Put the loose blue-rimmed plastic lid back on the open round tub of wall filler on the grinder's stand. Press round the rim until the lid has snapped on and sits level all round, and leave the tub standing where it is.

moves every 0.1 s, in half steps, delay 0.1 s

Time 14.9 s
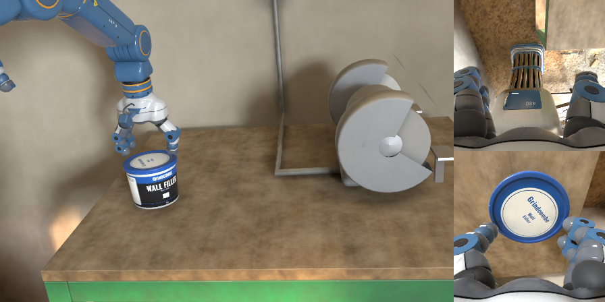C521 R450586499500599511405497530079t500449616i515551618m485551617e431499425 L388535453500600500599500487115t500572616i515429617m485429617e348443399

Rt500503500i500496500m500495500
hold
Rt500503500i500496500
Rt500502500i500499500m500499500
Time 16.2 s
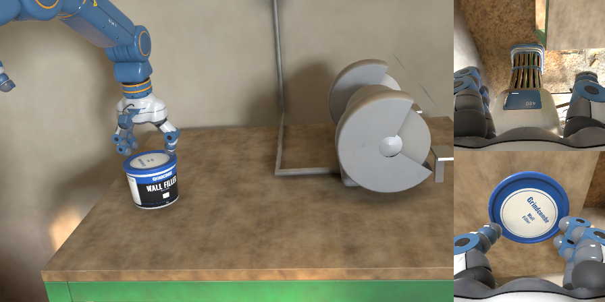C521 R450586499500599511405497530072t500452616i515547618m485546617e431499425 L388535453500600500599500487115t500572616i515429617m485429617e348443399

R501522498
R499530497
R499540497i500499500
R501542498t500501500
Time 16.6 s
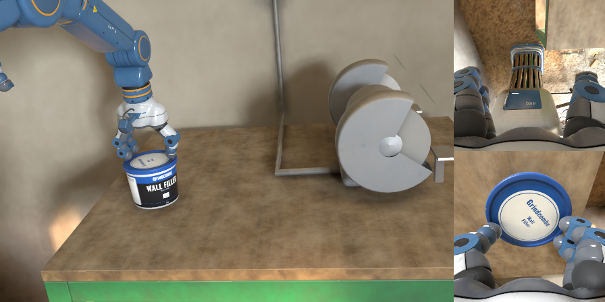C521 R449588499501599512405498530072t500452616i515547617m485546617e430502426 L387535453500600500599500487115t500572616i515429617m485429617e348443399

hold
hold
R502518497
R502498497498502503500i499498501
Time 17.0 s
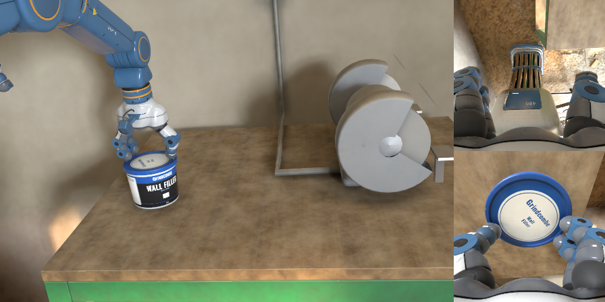C521 R450589499501599511405498531072t500452615i516547617m485546617e430503426 L387535452500600500599500487115t500572616i515429617m485429617e348443399

R501486498501514503500t500501501
R499478497502532501500
R500480496502562501500i499500500
R503492495500590500500i500501500e471492505
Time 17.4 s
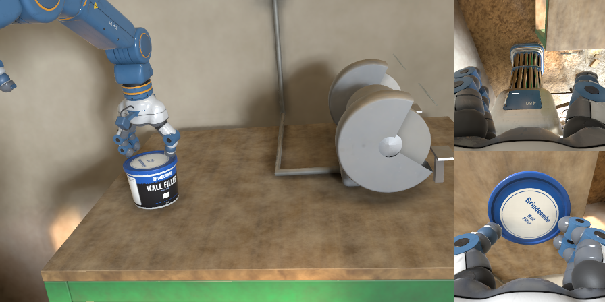C521 R450586499502599510412497548071t500453616i515546617m485546617e429499426 L388535453500600500599500487115t500572616i515429617m485429617e348443399

R505498496500600500500e466500509
R504500498500600500500t500499500
R503500495500600500500
R501500491500600500500
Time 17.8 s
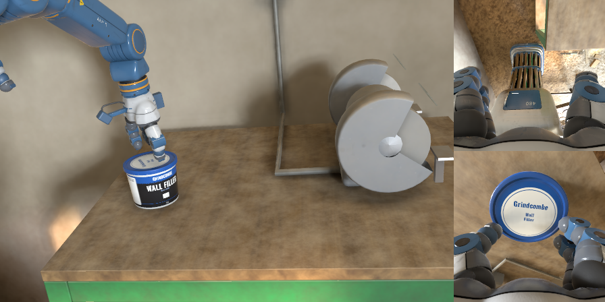C521 R451585498508599506470497595071t500453616i515546617m485546617e423501428 L388535453500600500599500487115t500572616i515429617m485429617e348443399

R500508493500586500500
R499516497500568500500
R501524498500540500500
R501528498
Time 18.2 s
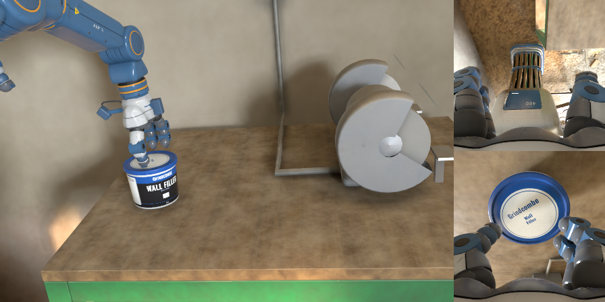C521 R451588497510599500529497596072t500452616i515546617m485546617e422507428 L388535453500600500599500487115t500572616i515429617m485429617e348443399

R499528497
R498532499
hold
R498532499t500500501
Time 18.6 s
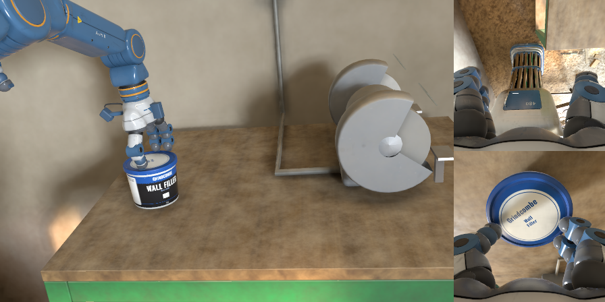C521 R451588497510599499530498595071t500452615i515546617m485546617e423510428 L388535453500600500599500487115t500572616i515429617m485429617e348443399

hold
hold
R498514499i501499501
R498496499t500497501i501502501m500503500
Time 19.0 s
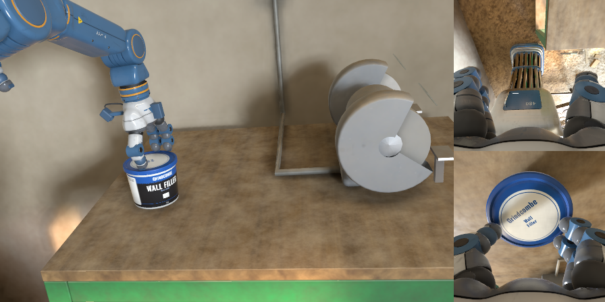C521 R451588497510600499530498595071t500453615i515547617m485546617e423509428 L388535453500600500599500487115t500572616i515429617m485429617e348443399

R500472500t500489501i501508501m500508500
R499444497t500483500i500514500m500514500
R496420488t500487499
R493410474m500509500
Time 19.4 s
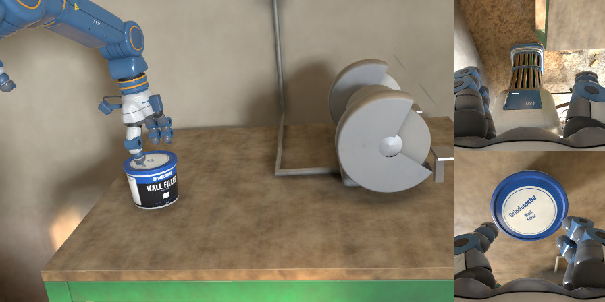C521 R451583497510599500531497595085t500445617i516553618m485552618e421501428 L388535453500600500599500487115t500572616i515429617m485429617e348443399

R489410462
R486418455t500499500
R488436459e478424472
R493456467
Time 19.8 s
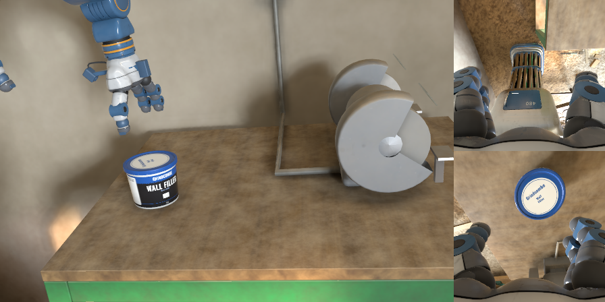C521 R448561488510599501530496595101t500437616i515561618m485561618e415474421 L388535453500600500599500487115t500572616i515429617m485429617e348443399

R495478482
hold
hold
hold
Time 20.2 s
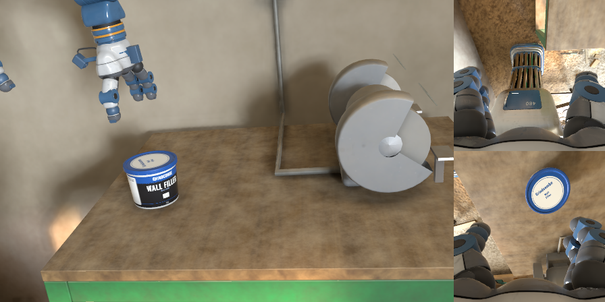C521 R447557485510599500530497595101t500437616i515561618m485561618e414471420 L388535453500600500599500487115t500572616i515429617m485429617e348443399

hold
hold
hold
hold
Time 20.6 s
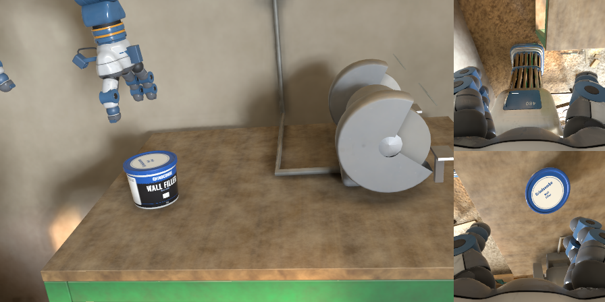C521 R447557485510599500530497595101t500437616i515561618m485561618e414471420 L388535453500600500599500487115t500572616i515429617m485429617e348443399

hold
hold
hold
hold
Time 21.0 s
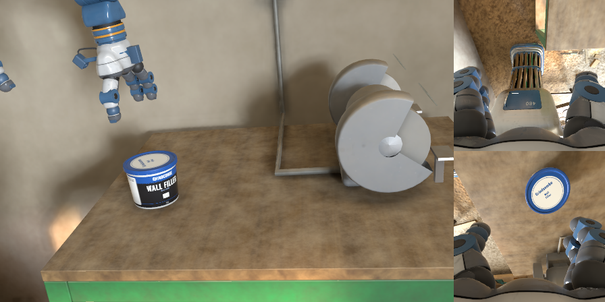C521 R447557485510599500530497595101t500437616i515561618m485561618e414471420 L388535453500600500599500487115t500572616i515429617m485429617e348443399

hold
hold
hold
hold
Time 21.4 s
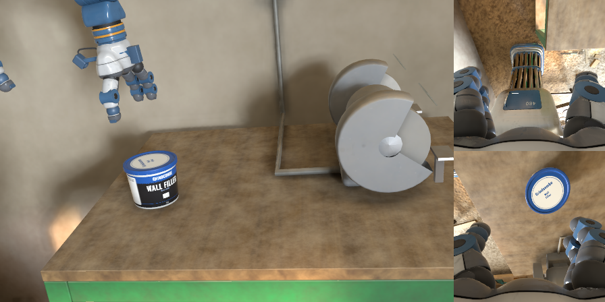C521 R447557485510599500530497595101t500437616i515561618m485561618e414471420 L388535453500600500599500487115t500572616i515429617m485429617e348443399

done
